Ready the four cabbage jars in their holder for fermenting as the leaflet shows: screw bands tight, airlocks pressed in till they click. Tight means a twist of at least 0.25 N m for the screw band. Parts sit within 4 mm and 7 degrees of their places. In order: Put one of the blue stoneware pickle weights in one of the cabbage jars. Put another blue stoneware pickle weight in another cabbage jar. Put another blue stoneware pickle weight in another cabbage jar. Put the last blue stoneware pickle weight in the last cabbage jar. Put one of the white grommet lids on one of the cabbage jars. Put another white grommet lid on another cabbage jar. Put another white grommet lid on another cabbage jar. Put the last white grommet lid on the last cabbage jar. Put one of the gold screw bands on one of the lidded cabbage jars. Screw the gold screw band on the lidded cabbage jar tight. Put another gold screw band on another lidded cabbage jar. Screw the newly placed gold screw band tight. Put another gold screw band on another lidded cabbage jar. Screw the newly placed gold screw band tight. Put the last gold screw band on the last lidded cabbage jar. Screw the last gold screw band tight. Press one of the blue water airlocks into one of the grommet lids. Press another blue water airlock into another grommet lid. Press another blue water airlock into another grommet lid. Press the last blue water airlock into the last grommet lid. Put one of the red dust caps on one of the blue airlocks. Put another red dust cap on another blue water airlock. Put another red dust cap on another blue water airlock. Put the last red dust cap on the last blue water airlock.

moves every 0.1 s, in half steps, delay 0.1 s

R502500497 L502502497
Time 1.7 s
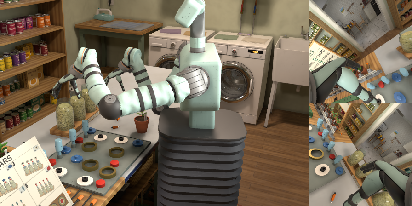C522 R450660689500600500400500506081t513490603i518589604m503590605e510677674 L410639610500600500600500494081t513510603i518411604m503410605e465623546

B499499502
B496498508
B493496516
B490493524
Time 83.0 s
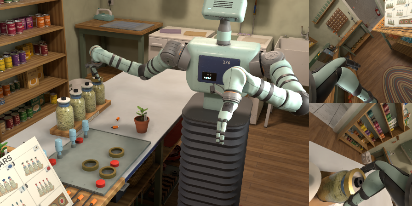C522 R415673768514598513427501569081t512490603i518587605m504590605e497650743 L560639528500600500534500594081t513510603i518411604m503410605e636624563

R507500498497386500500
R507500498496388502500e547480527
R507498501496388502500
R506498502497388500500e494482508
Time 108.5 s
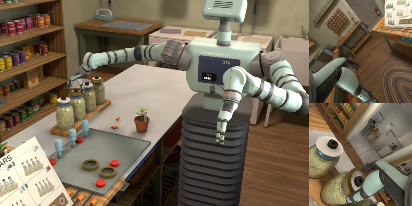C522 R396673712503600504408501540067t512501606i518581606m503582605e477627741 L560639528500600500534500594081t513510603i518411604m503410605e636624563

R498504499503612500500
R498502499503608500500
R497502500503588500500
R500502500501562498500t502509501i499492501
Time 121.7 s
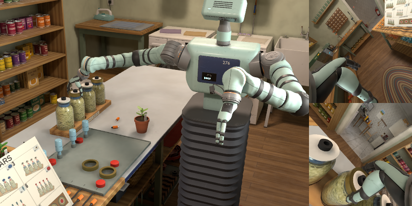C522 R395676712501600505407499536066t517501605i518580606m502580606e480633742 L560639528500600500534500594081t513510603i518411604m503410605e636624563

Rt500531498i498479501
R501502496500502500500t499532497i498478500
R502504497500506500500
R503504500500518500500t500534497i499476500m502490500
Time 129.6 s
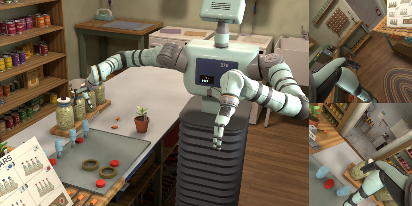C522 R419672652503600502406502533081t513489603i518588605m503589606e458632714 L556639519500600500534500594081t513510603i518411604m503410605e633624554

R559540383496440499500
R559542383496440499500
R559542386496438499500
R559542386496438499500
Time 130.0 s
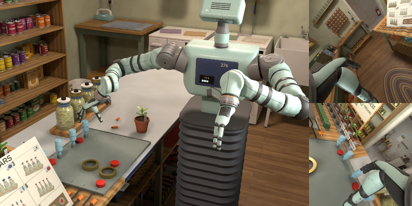C522 R431681627502600502401502489081t513489603i518588605m503589606e455641702 L556639519500600500534500594081t513510603i518411604m503410605e632624554

R559544386494440501500
R559548386494440501500
R558550388496440499500
R556552391496442499500
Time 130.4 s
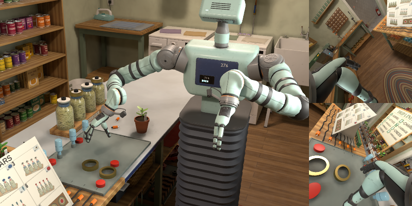C522 R444690603501600502416502447081t513490603i518588605m503589606e455651687 L556639519500600500534500594081t513510603i518411604m503410605e632624554

R552554398496446499500
R541554423497460500500
R528548451496474502500
R516530477496486502500
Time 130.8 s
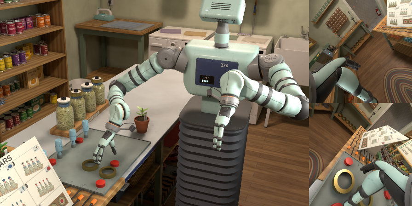C522 R453702584500600501438501421081t513490603i518588605m503589606e458657675 L556639519500600500534500594081t513510603i518411604m503410605e632624554

hold
hold
hold
R498522499
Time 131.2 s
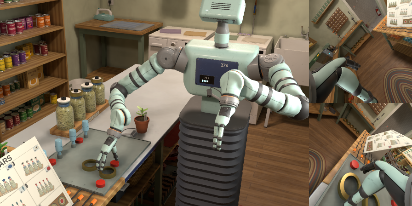C522 R455704582500600500442500419081t513490603i518588605m503589606e458658675 L556639519500600500534500594081t513510603i518411604m503410605e632624554

R497542498t500504502i500497501m501498500
R498544499t500510502i500491501m501492500
R501536498500500500500t500512501i500489501m500489500
R501522498t500506500m500490500
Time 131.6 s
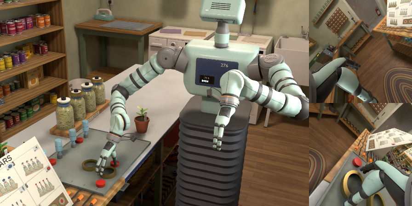C522 R454712582500600500442500419075t513496605i518582606m504585606e461661674 L556639519500600500534500594081t513510603i518411604m503410605e632624554

R503510500t500498500i500505499m500496500
R503506500t500503501i500504500m500501500
Rt500510502i500499501m500499500
Rt500518501i500491502m500497500
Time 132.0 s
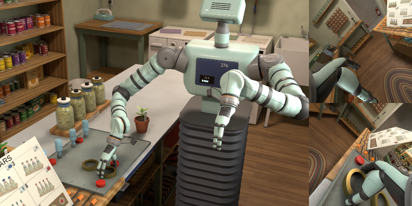C522 R454714582500600500442500419073t513497605i518584606m503580606e461661674 L556639519500600500534500594081t513510603i518411604m503410605e632624554

Rt500518501i500490502m500494500
R499498502500502500500
R495474516500508500500t501514500i499490501
R490446538500516500500m500493500
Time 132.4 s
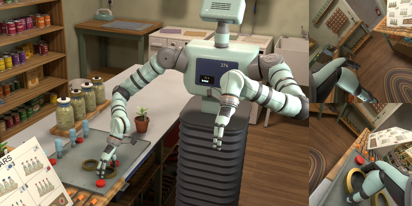C522 R454713582500600500440500420068t513501605i518582606m503580605e460660676 L556639519500600500534500594081t513510603i518411604m503410605e632624554

R482436575500530500500t501515500i499491501
R472438603501542498500
R467442616503548500500
R466446621502550501500
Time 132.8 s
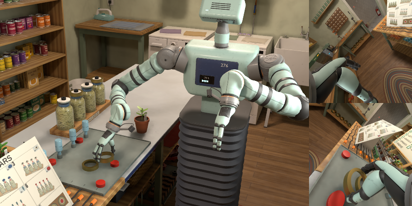C522 R448699600501600499422500437067t513500605i518580606m503580606e459654692 L556639519500600500534500594081t513510603i518411604m503410605e632624554

R467450622502550501500e506452586
R467452622503552500500
R465452622503552500500
R465454622504552501500
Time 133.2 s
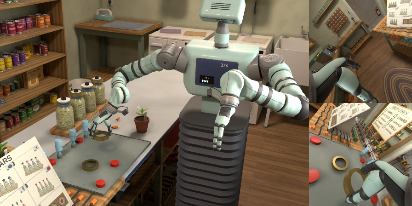C522 R440687627501600499404500471067t513500605i518581606m503580606e462644712 L556639519500600500534500594081t513510603i518411604m503410605e632624554

R465456625504552501500
R465458625503552500500
R465460625502554501500
R464460627503554502500
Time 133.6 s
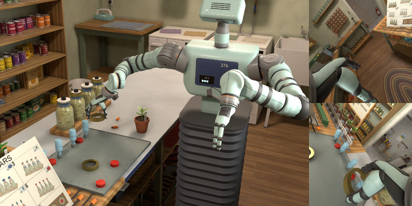C522 R432677654501600498400501509067t513500605i518581606m503580606e472637727 L556639519500600500534500594081t513510603i518411604m503410605e633624554

R464462627504554501500t499515501i500493501
R464464627504554501500e541480538
R464464627503554500500e541506525
R464466630503554500500e535504520
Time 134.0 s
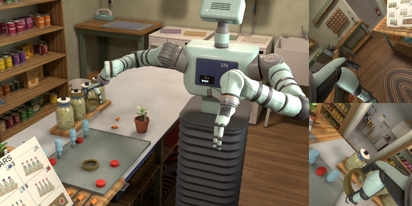C522 R423669682500600499412501547067t512500605i518581606m503580606e482634736 L556639519500600500534500594081t513510603i518411604m503410605e632624554

R464470630503554500500e525494517
R464474630503554502500e517502508
R464480630503554502500e508500503
R463486631503554500500e498488503
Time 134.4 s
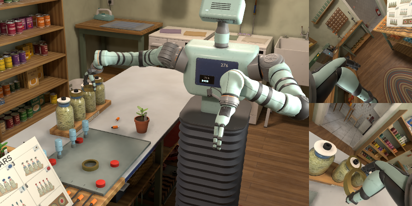C522 R414662714500600499441501581067t512500605i518581606m503580606e486634739 L556639519500600500534500594081t513510603i518411604m503410605e633624554

R464496630503554500500e488488499
R467512619503552502500
R476534585503538502500
R487546548503520502500
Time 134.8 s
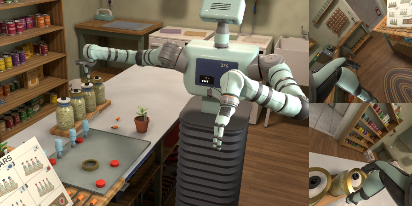C522 R407663737501600499471501596067t512500605i518581606m503580606e483633738 L556639519500600500534500594081t513510603i518411604m503410605e633624554

R497534520503508500500
hold
R501502498502502501500
hold
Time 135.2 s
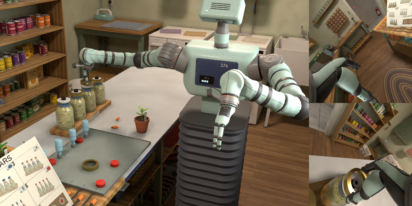C522 R405669741501600499477501597067t512500605i518581606m503580606e483635737 L556639519500600500534500594081t513510603i518411604m503410605e633624554

hold
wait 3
Rt501515500i499493501
R501500496
hold
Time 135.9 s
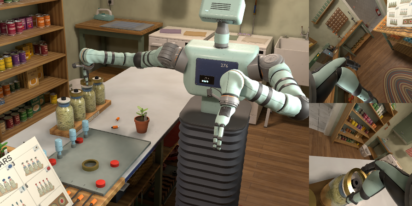C522 R405669741500600500478500597067t512501605i518581606m503580606e483635737 L556639519500600500534500594081t513510603i518411604m503410605e633624554

R501500498
hold
hold
R501502498501500496500
R500506497502500494500
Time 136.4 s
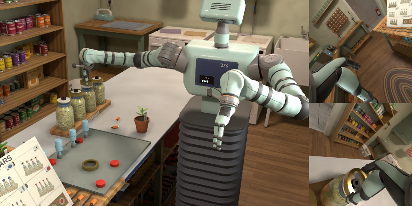C522 R405669741502600500478500597067t513501605i517581606m503580606e482635736 L556639519500600500534500594081t513510603i518411604m503410605e633624554

R501510496
R502510497
R501506498
R501506498
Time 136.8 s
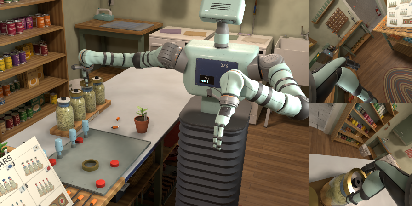C522 R405671741503600501478500597067t513501605i517581606m503580606e482635736 L556639519500600500534500594081t513510603i518411604m503410605e633624554

R501506498
R501506498
R502508497
R502508497
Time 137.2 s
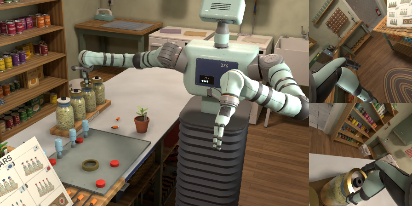C522 R405672741503600501478500597067t513501605i517581606m503580606e482636736 L556639519500600500534500594081t513510603i518411604m503410605e633624554

hold
hold
R500502497500546500500
R498502499500584500500t500511501i500494501m501495500e437476463
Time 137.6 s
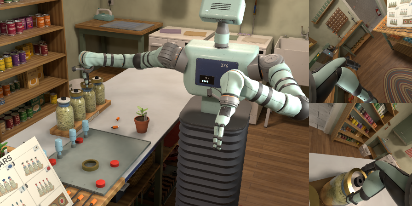C522 R405673741503600500491500600067t513501605i517581606m503580605e479636734 L557639520500600500534500594081t513510603i518411604m503410605e633624554

R498500499501558498500t500503500i500498500m500498500
R501500498501512498500t501499500i500501500m499500500
R502496497500476500500t501499500m500501500
R502494497499452502500t501498500i500502500m500502500
